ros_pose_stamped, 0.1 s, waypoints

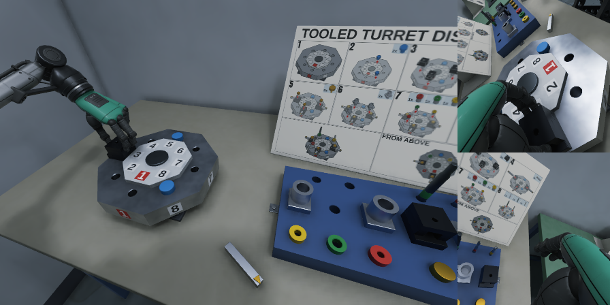R 373 -400 307, 0 1 -100, 90 -43 0, 96, tips 15 -12 123, 21 106 124, 4 106 125, -13 107 122, -28 104 102. L 461 448 74, 1 0 -100, 2 100 0, 46, tips 16 -16 124, 23 -76 125, 6 -76 125, -10 -43 56, -22 -42 51. Base. Head 17 32. Camera 155 27 382, 72 25 -65, 29 -96 -5
right_pose: {position: {x: 0.3730, y: -0.4000, z: 0.3067}, orientation: {x: -0.844, y: -0.536, z: -0.001, w: 0.003}}
right_gripper: {position: 0.0960}
right_thumb: {thumb_x: 0.0149, thumb_y: -0.0120, thumb_z: 0.1231}
right_index: {index_x: 0.0211, index_y: 0.1056, index_z: 0.1242}
right_middle: {middle_x: 0.0040, middle_y: 0.1063, middle_z: 0.1253}
right_ring: {ring_x: -0.0125, ring_y: 0.1067, ring_z: 0.1216}
right_little: {little_x: -0.0281, little_y: 0.1044, little_z: 0.1022}
left_pose: {position: {x: 0.4607, y: 0.4482, z: 0.0743}, orientation: {x: 0.008, y: 1.000, z: 0.001, w: 0.006}}
left_gripper: {position: 0.0458}
left_thumb: {thumb_x: 0.0158, thumb_y: -0.0155, thumb_z: 0.1245}
left_index: {index_x: 0.0232, index_y: -0.0764, index_z: 0.1254}
left_middle: {middle_x: 0.0064, middle_y: -0.0762, middle_z: 0.1250}
left_ring: {ring_x: -0.0097, ring_y: -0.0430, ring_z: 0.0562}
left_little: {little_x: -0.0216, little_y: -0.0415, little_z: 0.0512}
base: {forward: 0.0000, left: 0.0000, turn_left: 0.000}
head: {pan: 0.300, tilt: 0.555}

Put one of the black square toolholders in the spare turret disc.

right_pose: {position: {x: 0.3722, y: -0.4009, z: 0.3066}, orientation: {x: -0.844, y: -0.536, z: -0.001, w: 0.003}}
left_pose: {position: {x: 0.4599, y: 0.4480, z: 0.0749}, orientation: {x: 0.005, y: 1.000, z: -0.001, w: 0.002}}
left_gripper: {position: 0.0333}
left_thumb: {thumb_x: 0.0158, thumb_y: -0.0160, thumb_z: 0.1245}
left_middle: {middle_x: 0.0064, middle_y: -0.0764, middle_z: 0.1250}
left_ring: {ring_x: -0.0099, ring_y: -0.0424, ring_z: 0.0557}
left_little: {little_x: -0.0208, little_y: -0.0403, little_z: 0.0525}
base: {forward: 0.0002, left: -0.0001, turn_left: -0.001}
head: {pan: 0.285, tilt: 0.557}
